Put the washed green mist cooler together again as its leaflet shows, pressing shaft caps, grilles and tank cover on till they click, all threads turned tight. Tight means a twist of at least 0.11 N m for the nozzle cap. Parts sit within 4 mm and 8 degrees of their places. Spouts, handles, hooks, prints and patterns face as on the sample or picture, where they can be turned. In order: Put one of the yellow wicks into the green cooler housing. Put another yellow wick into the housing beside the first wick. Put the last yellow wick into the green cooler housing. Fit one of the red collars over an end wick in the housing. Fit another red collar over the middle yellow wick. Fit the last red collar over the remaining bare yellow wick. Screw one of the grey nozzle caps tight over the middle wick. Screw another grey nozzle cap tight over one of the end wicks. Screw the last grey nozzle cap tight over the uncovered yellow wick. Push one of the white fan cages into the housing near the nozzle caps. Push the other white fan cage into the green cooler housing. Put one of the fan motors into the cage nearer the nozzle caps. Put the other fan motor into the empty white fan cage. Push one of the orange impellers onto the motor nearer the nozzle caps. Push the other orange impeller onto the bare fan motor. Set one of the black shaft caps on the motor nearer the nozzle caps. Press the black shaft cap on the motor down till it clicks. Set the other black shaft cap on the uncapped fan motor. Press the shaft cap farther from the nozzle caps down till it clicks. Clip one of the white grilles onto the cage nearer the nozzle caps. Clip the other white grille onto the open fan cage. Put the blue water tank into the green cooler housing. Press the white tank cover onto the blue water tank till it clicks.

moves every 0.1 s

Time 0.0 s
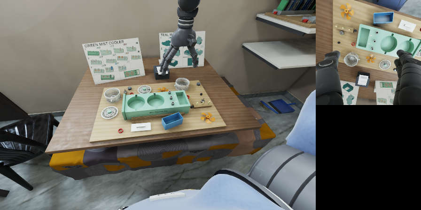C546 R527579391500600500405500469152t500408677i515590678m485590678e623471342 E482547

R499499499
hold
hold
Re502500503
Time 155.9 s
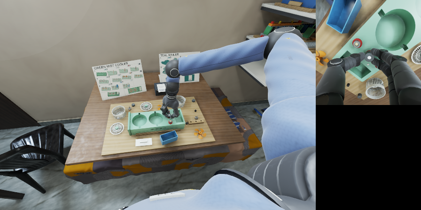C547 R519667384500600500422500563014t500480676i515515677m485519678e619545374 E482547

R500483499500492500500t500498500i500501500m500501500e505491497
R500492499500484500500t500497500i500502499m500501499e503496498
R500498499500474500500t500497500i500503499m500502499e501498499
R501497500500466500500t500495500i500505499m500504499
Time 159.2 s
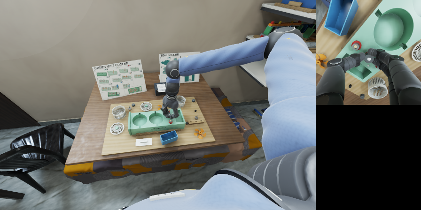C547 R519669384500600501427499568010t500481675i515507675m485521678e620546375 E482547

R501499500i500485492m500464483
hold
hold
hold
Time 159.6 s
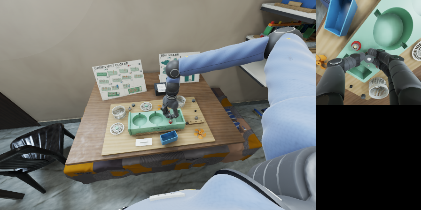C547 R519669384499600500427499569010t500481675i515507675m485520678e620546375 E482547

hold
hold
Ri500486493m500464482
hold
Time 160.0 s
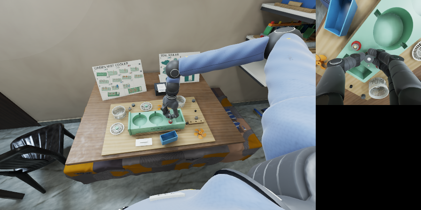C547 R519669384499600500427499569010t500481675i515507675m485520678e620546375 E482547

hold
hold
hold
R501499499500501499500
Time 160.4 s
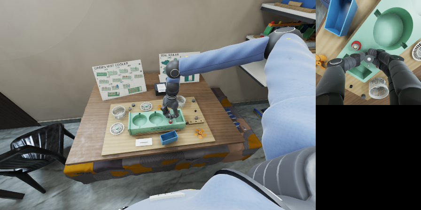C547 R519669384499600500427499569010t500481675i515507675m485521678e620546375 E482547

hold
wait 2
Ri500487494m500463482
hold
hold
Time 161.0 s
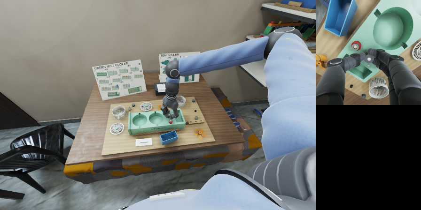C547 R519669384500600501428499569010t500481675i515507675m485521678e619546375 E482547

hold
hold
Rm500462481
hold
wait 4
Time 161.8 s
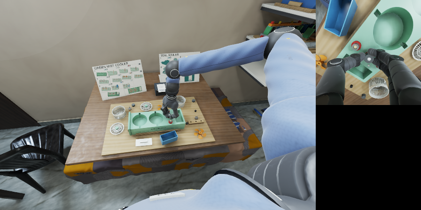C547 R519669384500600501428499569010t500481675i515507675m485521678e620546375 E482547

Ri500488495
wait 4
Ri500489495m500462480
hold
hold
hold
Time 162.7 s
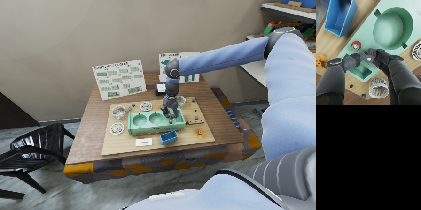C547 R519669384500600501428499569010t500481675i515507675m485521678e620546375 E482547

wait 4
Rt500532483i500490495m500461479
hold
hold
Rt500525488i500493497m500469486
Rt500509497i500497499m500489497
Rt500499500i500501500m500501500
Rt500498500i500502500m500501500
Rt500497500i500503500m500502500
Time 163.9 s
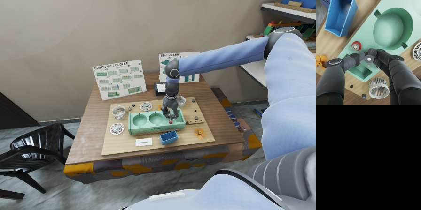C546 R519669384500600500428500569015t500478675i515508676m485524679e619546375 E482547

Rt500496500i500505500m500503500
Rt500492500i500518501m500505499
Rt500495501i500522502
Ri500524503
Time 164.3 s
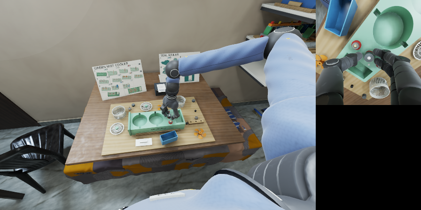C547 R519669384500600500428500570032t500472676i515525677m485528678e619546375 E482547

Ri500511501m500499500
R499497499i500500501
R499493499i500495500
R499489498
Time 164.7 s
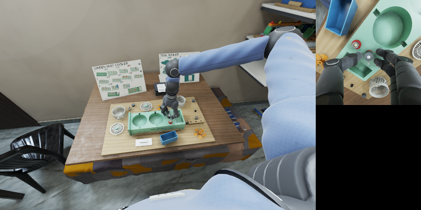C547 R519668384500600500428500569034t500472676i515529678m485527678e619546374 E482547

R500485499
R502484501500499500500i500499500e503484497
R509486508500497500500e507477494
R515489515500494500500e513484491
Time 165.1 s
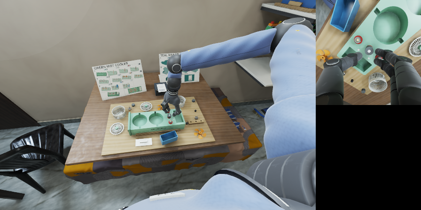C547 R522662387500600501426500567033t500472676i515527678m485527678e621538373 E482547

R520492519500489500500e518495489
R521495520500484500500e516497490
R521497520500483500500
R519497518500482499500
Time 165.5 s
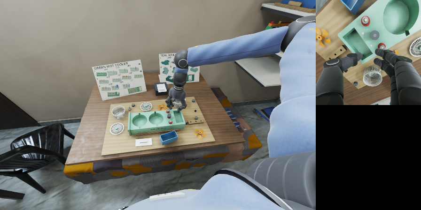C547 R531661396499600500412500548033t500472676i515527678m485527678e627536369 E482547

R518497517500482499500
R517497517500482500500
R518498517501482500500
R519498517501482500500
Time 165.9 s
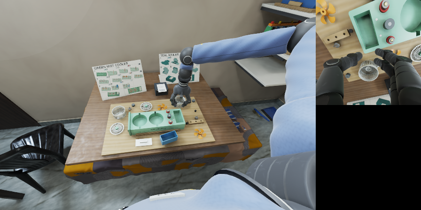C547 R538660403500600500403500526033t500472676i515527678m485527678e632536366 E482547

R518497517501483499500e506497495
R517497517500482499500e505496496
R518498518500482500500e506498495
R519499517500482500500
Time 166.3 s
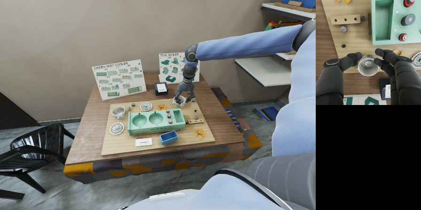C547 R547660412500600499400500495033t500472676i515527678m485527678e635534363 E482547

R519498517501482500500
R518498517501482499500
R517499517501482499500
R517500517501482500500e505505497
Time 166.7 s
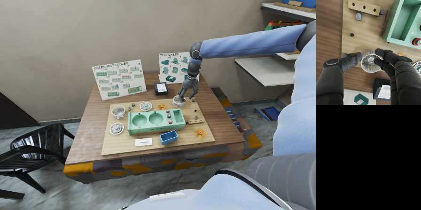C547 R554660419500600500404500472033t500472676i515527678m485527678e637534362 E482547

R518500517500482500500e504506498
R519500517500483500500
R518501517501483500500
R518502517501482499500
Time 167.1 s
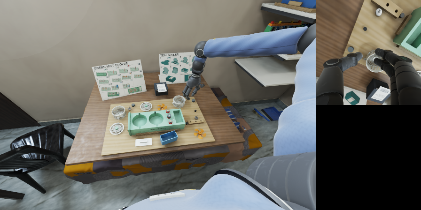C547 R563661428499600500417499444033t500472676i515527678m485527678e639536360 E482547

R517502517501482499500
R517503517501482500500
R518506516500482500500e496500503
R518508516500482499500
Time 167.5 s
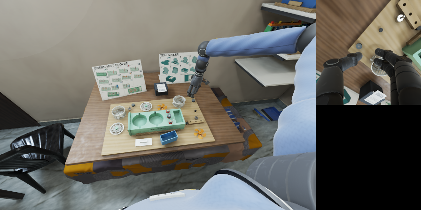C547 R571664436500600499435499424033t500472676i515527678m485527678e638535361 E482547

R517511517501483499500
R517515516501484500500
R514518512501488500500
R509519507501493500500e496516505
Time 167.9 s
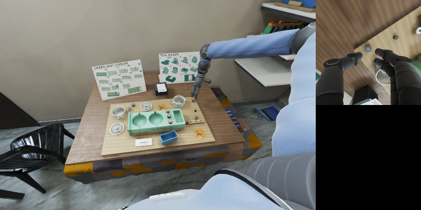C547 R578672443500600500452500412033t500472676i515527678m485527678e636537362 E482547

R504515503
R501509500
hold
hold
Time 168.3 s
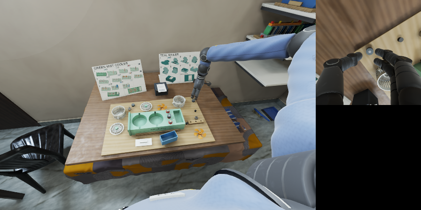C547 R579676443500600500453500412033t500472676i515527678m485527678e636541363 E482547

R499498499
hold
hold
hold
R499502499
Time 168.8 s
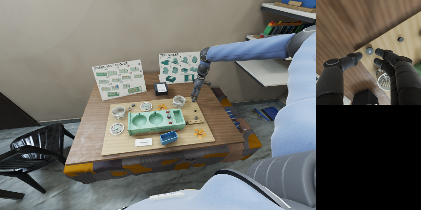C547 R579676443500600500453500412033t500472676i515527678m485527678e636541363 E482547

R498506498
R498513498
R499518498500499500500
R499517499
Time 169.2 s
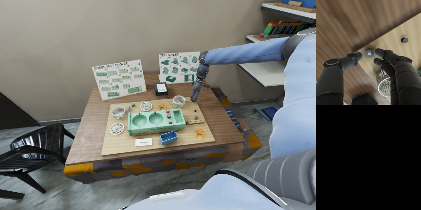C547 R578683443500600500454500411033t500472676i515527678m485527678e635544364 E482547

R499513499
R500509498
R500505498
Re499508501
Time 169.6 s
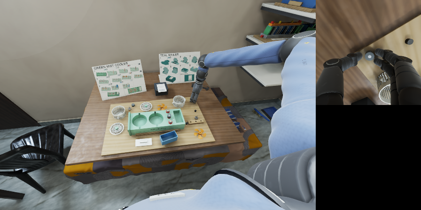C547 R578687443500600500454500411033t500472676i515527678m485527678e634547365 E482547

hold
hold
hold
R499498499t500503500i500496500m500496500
Rt500504500
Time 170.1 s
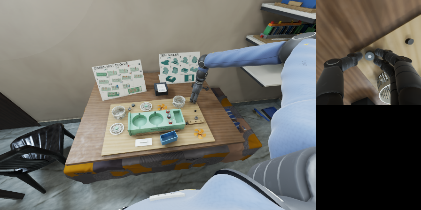C547 R578687443500600500454500411030t500473676i515526678m485525678e634548365 E482547

Rt500504500i500496500m500496500
Rt500504500i500496500m500496500
Rt500504500i500496500m500496500
Rt500504500i500496500m500496500
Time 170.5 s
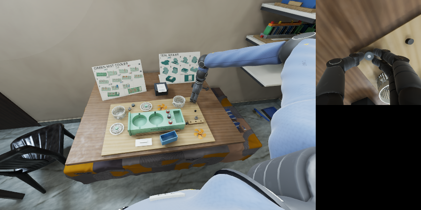C547 R578687443500600500454500411020t500478676i515521678m485521678e634548365 E482547

Rt500501500i500496500m500495500
Rt500499500i500495500m500501500
Rt500503499i500499499m500498499
Rt500509497i500497498m500496498
